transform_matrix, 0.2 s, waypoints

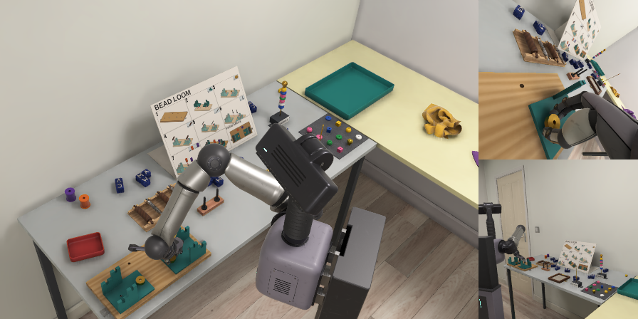R 421 -42 841, 0 0 -100, -3 -100 0, 20, tips 14 22 104, 20 54 105, 5 56 105, -8 36 47. Base. Camera -48 847 2210, 22 -70 -68, -93 -35 7
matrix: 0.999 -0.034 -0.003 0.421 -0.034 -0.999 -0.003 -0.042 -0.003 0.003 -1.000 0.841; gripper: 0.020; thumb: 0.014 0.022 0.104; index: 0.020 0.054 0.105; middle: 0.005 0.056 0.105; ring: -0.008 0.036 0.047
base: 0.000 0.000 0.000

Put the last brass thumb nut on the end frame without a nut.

matrix: 1.000 0.027 -0.004 0.420 0.027 -1.000 -0.002 -0.042 -0.004 0.002 -1.000 0.840; gripper: 0.005; thumb: 0.014 0.028 0.103; index: 0.019 0.051 0.104; middle: 0.005 0.052 0.104; ring: -0.008 0.035 0.047
